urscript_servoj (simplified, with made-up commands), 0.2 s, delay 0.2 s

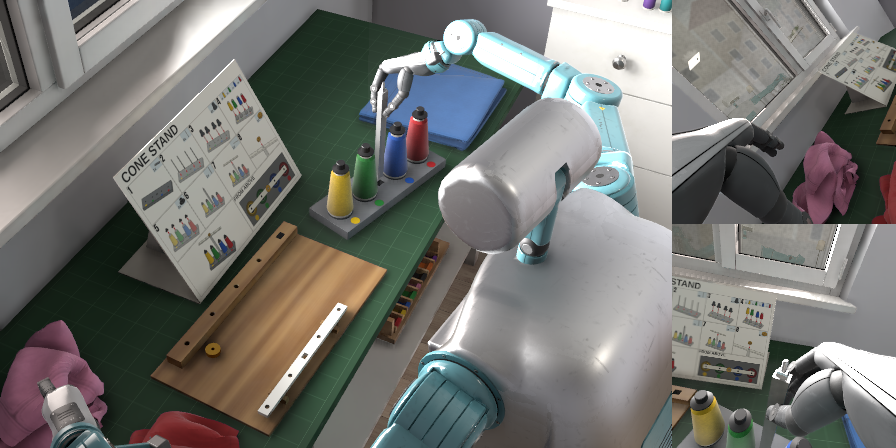R joints 82 67 -63 68 104 -56 9, 623 -447 949, 6 50 -86, 99 -12 0, 6, tips 16 35 124, 24 57 125, 7 57 125. L joints 24 52 28 105 76 -80 -18, 515 459 996, 33 -14 -93, -88 31 -36, 96, tips 15 12 123, 21 -106 124, 4 -106 125. Torso joints 226. Base. Camera -173 812 2034, 43 -59 -69, -81 -59 0
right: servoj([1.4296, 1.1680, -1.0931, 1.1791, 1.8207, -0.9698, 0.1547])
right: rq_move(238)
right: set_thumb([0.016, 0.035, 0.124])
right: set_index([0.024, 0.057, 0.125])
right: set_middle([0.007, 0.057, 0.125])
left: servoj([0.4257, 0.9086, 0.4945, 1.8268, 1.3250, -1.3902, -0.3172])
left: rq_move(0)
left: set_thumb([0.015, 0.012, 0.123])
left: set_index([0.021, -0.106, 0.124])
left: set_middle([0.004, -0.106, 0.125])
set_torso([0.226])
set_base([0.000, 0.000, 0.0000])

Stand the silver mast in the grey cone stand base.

right: servoj([1.4196, 1.1680, -1.1009, 1.1785, 1.8286, -0.9534, 0.1462])
right: rq_move(255)
right: set_thumb([0.017, 0.056, 0.115])
right: set_index([0.022, 0.047, 0.121])
right: set_middle([0.006, 0.047, 0.120])
left: servoj([0.4260, 0.9091, 0.4953, 1.8272, 1.3257, -1.3908, -0.3168])
